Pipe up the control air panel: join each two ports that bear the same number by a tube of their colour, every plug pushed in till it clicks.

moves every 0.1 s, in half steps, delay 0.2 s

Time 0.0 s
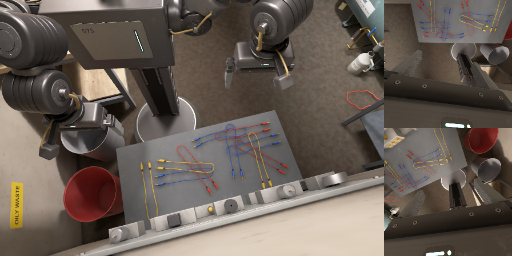C571 R433629296500600500400500496110e378563326 L530620326500600500400500497110e548553388

hold
R500494500 L500494500
R500480500e500482500 L500480500e500482500
R500462500e500464500 L500462500e500464500
R499450502e498450499 L499450502e500450500
R499452502e498450499 L499452502e500450500
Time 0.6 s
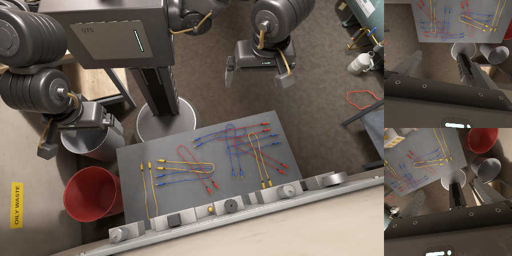C571 R433627296500600500400500496110e378562326 L531618326500600500400500497110e547552388

R499462502e497458498 L499462502e503458499
R498478499e498476496 L498480499e504476498
Re498492499
hold
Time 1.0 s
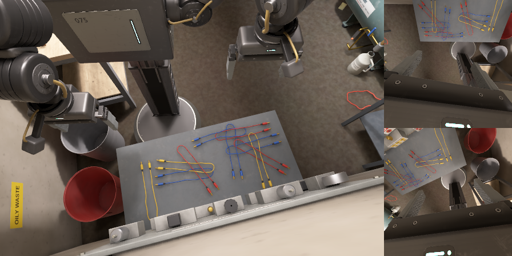C571 R433619296500600500400500496110e378553326 L530610326500600500400500497110e548543388

L500498500
hold
hold
B500500501
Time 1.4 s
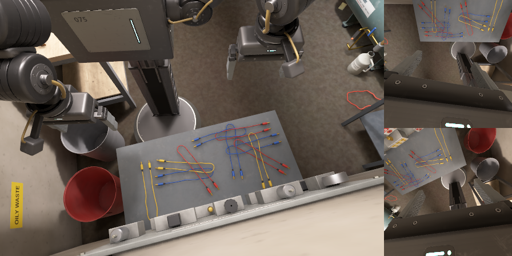C571 R433618296500600500400500496110e378552326 L530610326500600500400500497110e548542388

L500500500 B500500505
B500500511
B501500518
B501500525
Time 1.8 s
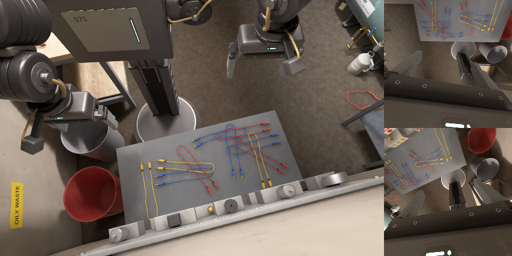C571 R433618296500600500400500496110e378552326 L530609326500600500400500496110e548542389

R503500502 L503500502 B501500531
B500500537
B501500542
B501500549
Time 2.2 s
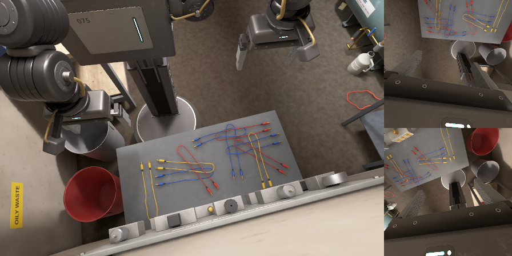C571 R442618296500600500401500488110e384552322 L537610334500600500401500488110e549542396

B501500554
R502500501 L501500503 B501500559
B502500562
B502500569
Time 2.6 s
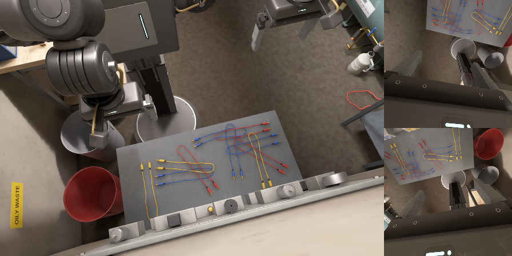C571 R456618299500600500403500476110e396552317 L546609348500600500403500476110e550542413

B502500572
B502500575
B502500578
R500500500 B502500582
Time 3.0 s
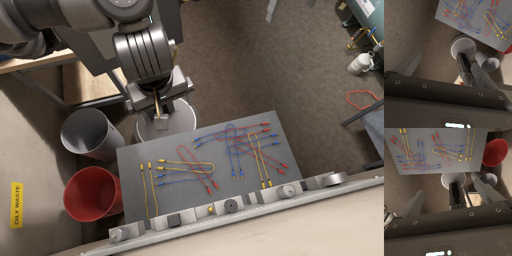C571 R478618306500600500409500457110e415552312 L556610372500600500409500458110e547542436

B502500584
B502500587
B502500587
R499498502 B502500588
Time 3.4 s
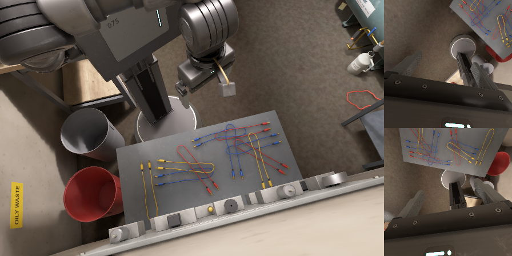C571 R504618322500600500424500435110e439552311 L562610406500600500424500435110e538542462

B502500588
B502500590
L497498501 B502500590
B502500588
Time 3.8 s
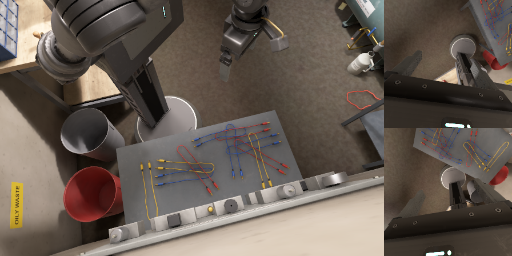C571 R524618343500600500443500418110e464552316 L558610439500600500443500418110e522542488

B502500587
B502500585
B502500583
B502500580
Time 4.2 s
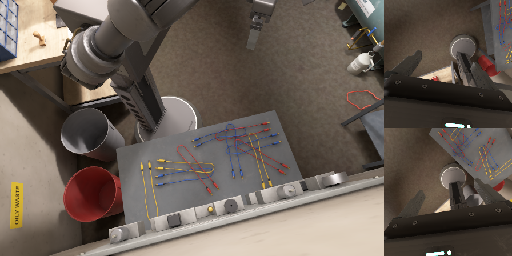C571 R537618366500600500463500407110e487552328 L549609467500600500462500407110e499542508

B502500578
B502500573
B502500568
R499500497 B502500564
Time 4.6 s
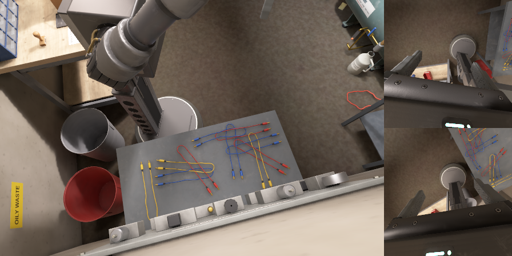C571 R544618392500600500485500401110e504552343 L532609493500600500485500401110e474542521

B502500559
L502500497 B501500554
B501500550
B501500543
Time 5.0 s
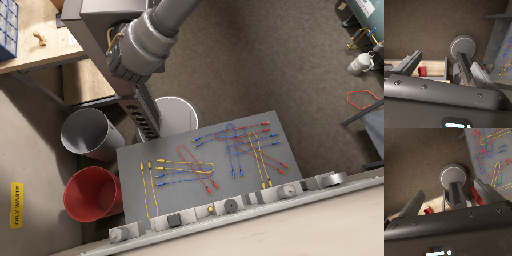C571 R546618413500600500504500400110e516552358 L515609510500600500504500400110e453542527

R499500497 B501500537
B501500531
B501500526
B501500520
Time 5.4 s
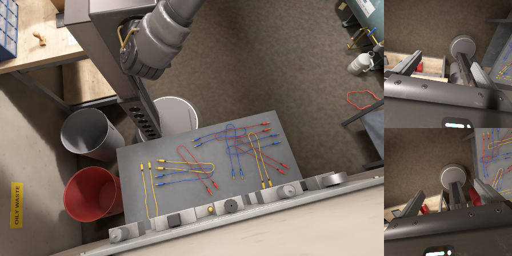C571 R544618428500600500517500401110e522552369 L501610520500600500517500401110e437542529

L502498497 B500500513
R501500496 B500500506
B506500501
B519500500
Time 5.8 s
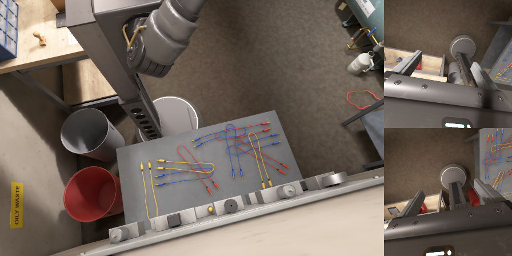C571 R543618435500600500523500403110e525552375 L494609525500600500523500403110e430542529

B535500500
B548500501
R522508507 B554500501
B554500501
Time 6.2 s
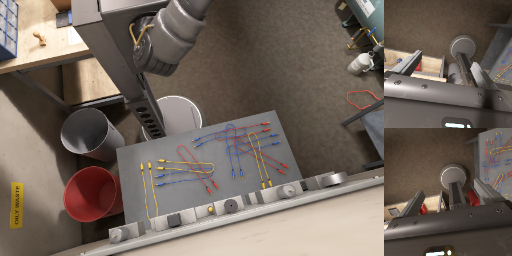C571 R550617436501600500523500403110e532552376 L501608526501600500523500403110e437542531

B546500500
R488494497 B533500500
B516500500
B503500498
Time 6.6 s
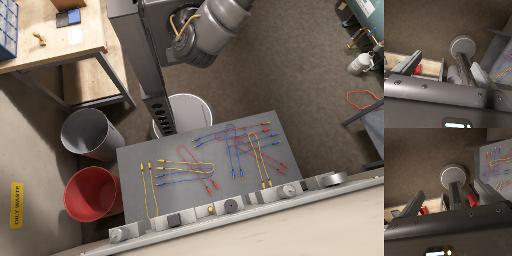C571 R576619442499600500523500403110e553552381 L527610532499600500523500403110e458542536

B499500492
B499500484
B501500476
R517506499 L517504499 B501500469
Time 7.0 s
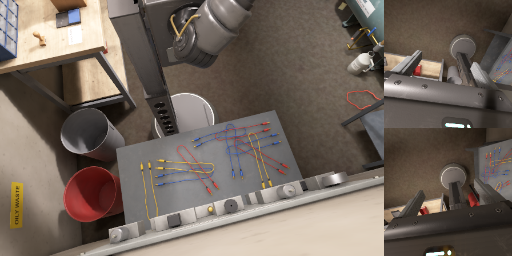C571 R574618442500600500523500403110e556552382 L526609532500600500523500403110e463542536

L516504498 B502500462
B501500456
B501500451
B501500446
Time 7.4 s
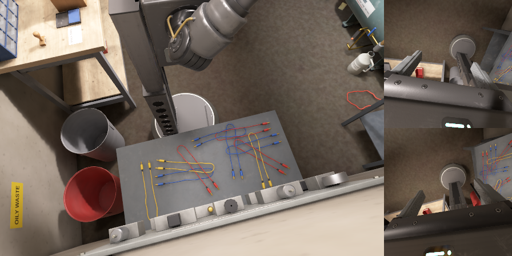C571 R579618431500600500513500401110e554552374 L540610525500600500513500401110e473542536

B502500441
B502500435
L508502498 B502500430
R505502496 B502500426
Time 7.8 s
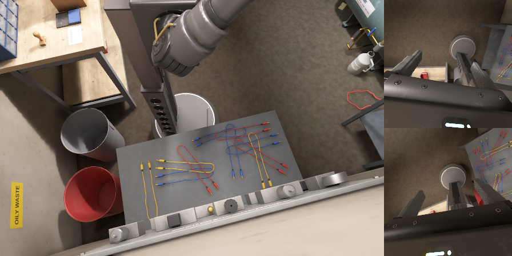C571 R579618414500600500499500400110e547552361 L553609513500600500499500400110e493542533

B502500423
B502500419
B502500416
B502500415
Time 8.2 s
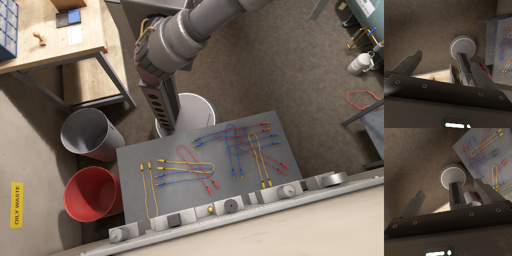C571 R578618390500600500478500402110e535552344 L574610492500600500478500402110e518542525

B502500413
B502500412
B502500412
B503500413
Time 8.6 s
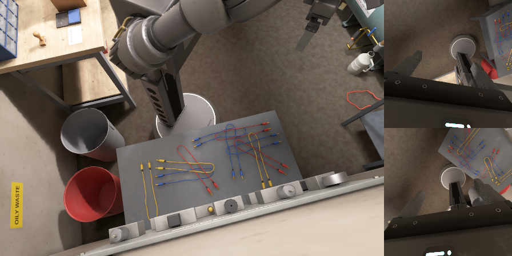C571 R567618360500600500452500412110e516552329 L592610459500600500452500412110e544542508

B503500414
B502500414
B502500417
B502500418
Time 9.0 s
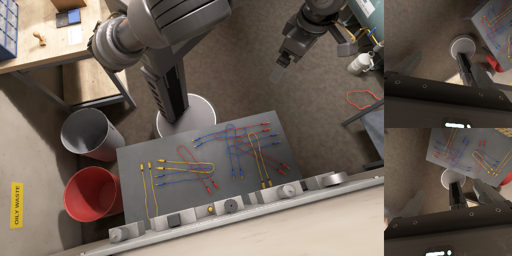C571 R551618335500600500431500427110e494552319 L600609425500600500431500427110e567542485

B502500422
B502500425
B502500432
B502500436
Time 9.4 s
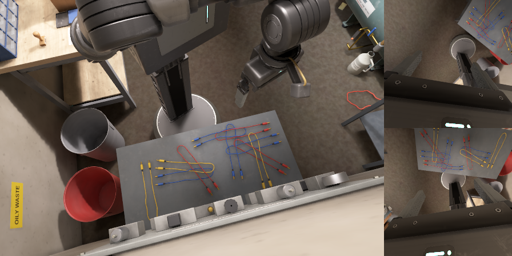C571 R531618318500600500416500445110e471552315 L599610393500600500416500445110e581542459

B502500440
B502500446
L501500503 B501500453
R501500503 B501500458
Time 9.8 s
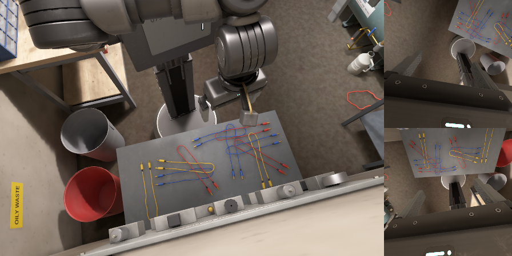C571 R513618307500600500408500462110e452552315 L594609369500600500408500462110e588542436

B501500465
L501498503 B501500471
R502500501 B501500478
B500500485
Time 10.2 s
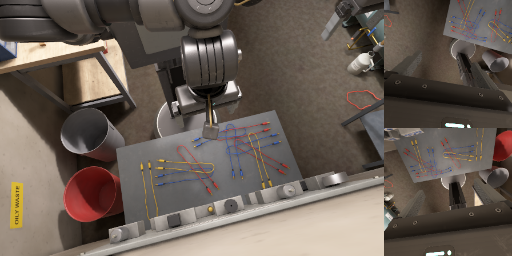C571 R500618302500600500404500473110e441552318 L588609354500600500404500473110e590542420

R503500502 L502500504 B500500492
hold
hold
hold
